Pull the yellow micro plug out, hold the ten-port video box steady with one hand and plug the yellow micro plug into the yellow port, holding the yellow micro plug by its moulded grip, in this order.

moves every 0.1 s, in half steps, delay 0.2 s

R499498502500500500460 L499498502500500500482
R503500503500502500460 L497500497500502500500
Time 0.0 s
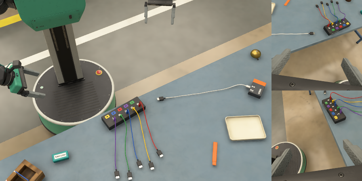C554 R402773460568569525535499406110e298790483 L527768544496566425400500505110e532782663

R511504502500506500460 L495504490500504500500
R529510504500512503460 L493512481497508500500
R547514504502518504460 L491518471496512502500
R564520505502526507472 L489524461496516502500
R578528504502532507500 L485530453496518502500
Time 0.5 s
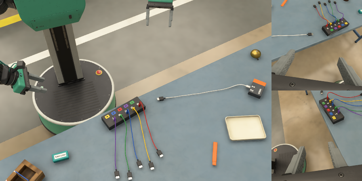C554 R408775461569570520527501404028e301790482 L526770540491565425401499511092e534780662

R585530505502536507500 L482534445496522502500
R587530507502536507500 L482538439495524503500
R587528507503536508500 L481540436495526503500
R587530507503536508500 L481542433495526503500
R587530507502538507500e586508490 L481542433495526503500
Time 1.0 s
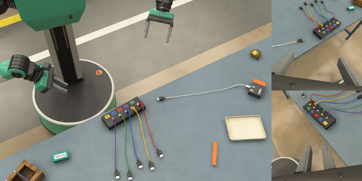C554 R430784462567575500496504400020e316791478 L523780524474562426405498531092e540773654

R584530507502538507500 L480540435493526505500
R584530507502536507500 L480540435492528503500
R583530506502536507500 L481540436493526502500
R584530507503536508500 L481540436495526503500
R583530508503536508500 L481540436495526503500
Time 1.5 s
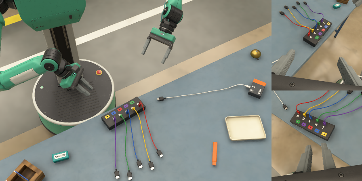C554 R454792463558579481463505407020e340792477 L519792506455557432416497554092e550754636

R583530508501536508500 L483540435493524502500e510428379
R583530508501536508500 L483542435493524502500e504452376
R581528507503536508500 L483538440495524503500e497472381
R583528508503536508500 L482536445495524503500e492482387
R574528509502534507500 L485530453495520503500e489492403
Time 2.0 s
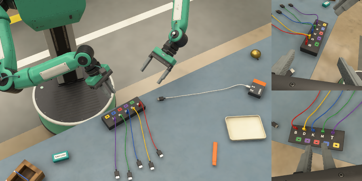C554 R477801465543584467435503424020e367789481 L515804489438553442431498572092e552738606

R565522511500528506500e584466528 L487524460496516502500e485490413
R546518508500522506500e561458518 L489518470497512500500e482488429
R529508504500514503500e539464510 L491510479497508500500e483486443
R513504503502508501500e523480507 L494506489e489490464
L495500496498502499500
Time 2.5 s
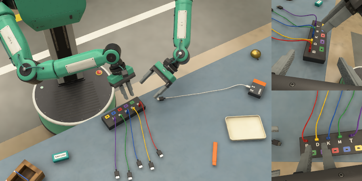C554 R492807467529586459419500442020e386781488 L513811479429550450442499581092e549734586

hold
hold
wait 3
R496496502 L495496503
hold
R496496502 L497496503
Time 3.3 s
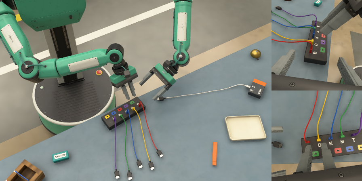C554 R493807467529587459418500443020e387780488 L512811478429550450443500582092e549733585

L499496502
hold
L497498500
R498506499 L493506499501500498500
R498518496 L489516498503500497500
R499536492 L482532493505500491500e486490461
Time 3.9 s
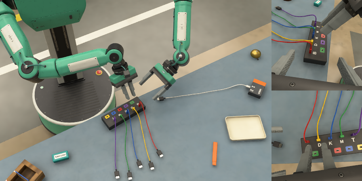C554 R493807467529587459418500443020e386780488 L512811478429551451443500582092e549733584

R501546487500502500500 L477546490506500490500e478482443
R503546487 L472548486506500490500e471480433
R504538490 L472546486505500491500e467482429
R505532491e507498504 L473538485504500493500e463482430
R504524490e508484499 L473530485e458484432
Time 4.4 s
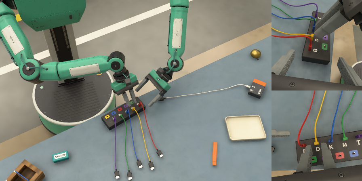C554 R494818464528587459418500443020e387785490 L506823474433558453443500582092e543729571

R502518491e510488501 L478520489e465488443
R501514493500500500500 L484512494e473492458
R501506498 L491506498
hold
hold
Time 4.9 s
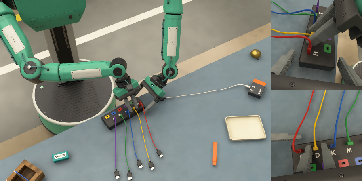C554 R495823461528587459418500443020e388783489 L502828471434560454443500582092e536725559

R499498502500500500479 L497496503500500500460
L496496502500500500460
L497498500500500500460
L497498500500500500460
L497498500500500500490
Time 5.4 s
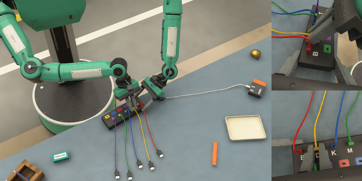C554 R495823461528587459418499443010e388783490 L502828471434559454443500582070e536725559

L499498502500500500490
L499498502500500500490
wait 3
R496498502
L497498500
hold
hold
L499502502e492500488
L499508502501500498500e486498480
R497494500 L499510502e489502482
R497490500 L499512502e490504484
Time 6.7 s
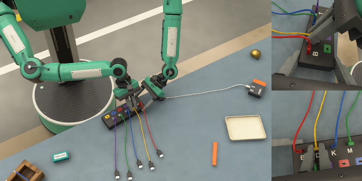C554 R495823461528587459418500443010e388783489 L502828472434559454443500582070e535725558

R499484502 L499512502503498497500
R499478502
R499474502
R497480500
hold
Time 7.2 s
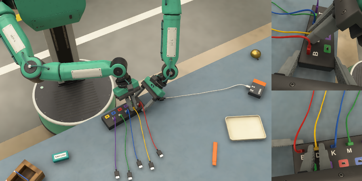C554 R496821462528587459418500443010e388782489 L502828472434559454443500582070e534724557

R497498500
hold
hold
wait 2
R493488502
R486476504 L499510502e501508498
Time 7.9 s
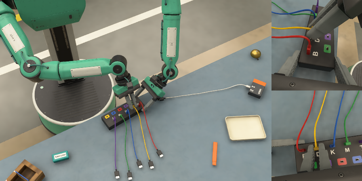C554 R495819462528587459418500443010e388781489 L502828472434559454443500582070e534724557

R473460506500502500500 L499508502e506512502
R459452504 L499504502e504510501
R441462489 Le501506498
R424482471 L499502502
R417496462
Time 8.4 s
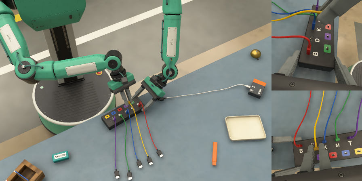C554 R487810461528587458417499444010e380779484 L502828472434560454443500583070e535725558

R417502462
R428514470
R440526480
R461534493
R480534501
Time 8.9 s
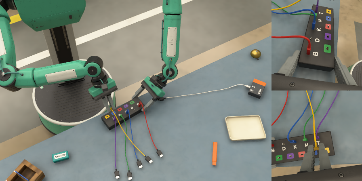C554 R468813453528587459417500444010e362783477 L502828472434560455443500582070e536725559

R495528503
R496522502
R497514500
R497508500
hold
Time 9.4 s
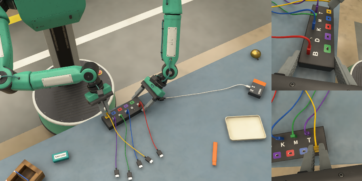C554 R465820453527587459417499444010e359786478 L502828472434560454443500582070e536725558

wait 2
R499500502
R497504503
R497506503
R499506502
hold
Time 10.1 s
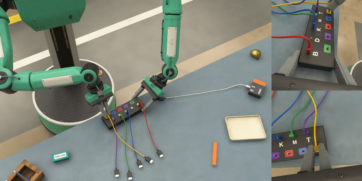C554 R465822453527587459417499444010e359787478 L502828472434560454443500582070e536725559

hold
R499502502
hold
R499504502
R499510502
R499518502
R499524502
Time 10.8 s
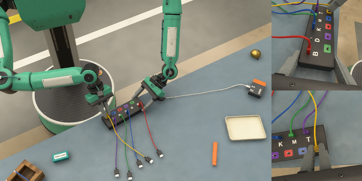C554 R466822453527587458417499444010e359787478 L502828472434560455443500582070e536725558

R497528500
hold
L498500499501500498500
R497514500
R499506502
R499500502
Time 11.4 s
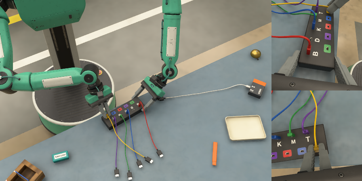C554 R466823453528586458417499444010e358788478 L502828472434560454443500582070e535725558

R499496502
L499500502
hold
hold
hold
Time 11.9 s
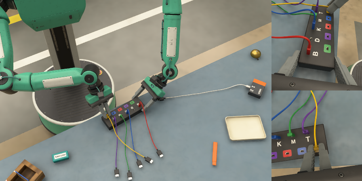C554 R466823453527587459417499444010e359788478 L502828471434560455444500583070e535725558

R496496502498500499510 L499500502500498497518
R496498502498500499508
L496496502
R499500502 L496496502500500500500
hold
hold
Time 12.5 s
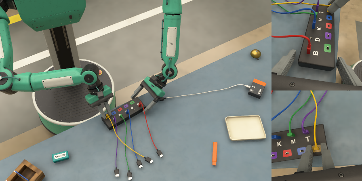C554 R465823453528587458417499444018e358788478 L502828472435561454443501582088e535724559

hold
hold
R495488506 L506494505
R492476509 L515490513
R487460515 L531480525
R482450521 L545470534
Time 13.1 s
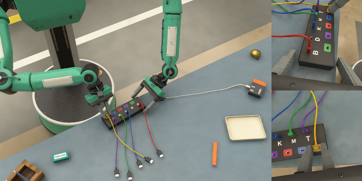C554 R465821453528587458417499444018e358787478 L504828473435561454443501582088e536724560

R473436535 L549450535
R465428541 L546434535
R462430541 L539430528e497456531
R464436538 L528436522
R475454529 L517452514
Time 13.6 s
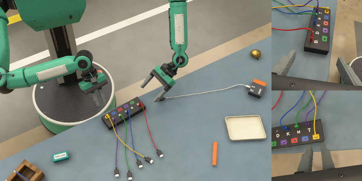C554 R458805462528586458417500444018e354781475 L516815481435561454443501582088e538715571

R484470518502500501500 L511470509
R492486509 L505486504
hold
hold
hold
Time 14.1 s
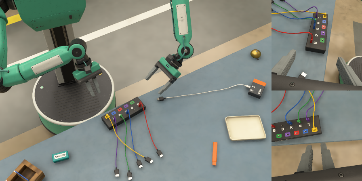C554 R455798466527587459417499444018e353779474 L519808483435561454443501582088e538710575

hold
hold
hold
hold
hold
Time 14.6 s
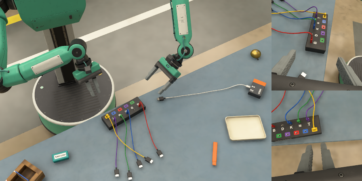C554 R455798466527587459417499444018e353779474 L519808483435561454443501582088e538710575

hold
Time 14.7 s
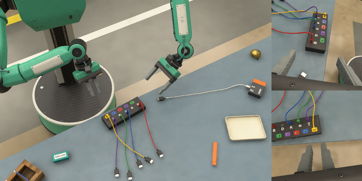C554 R455799466527587459417499444018e353779474 L519808483435561454443501582088e538710575

hold
hold
hold
hold
hold
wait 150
done
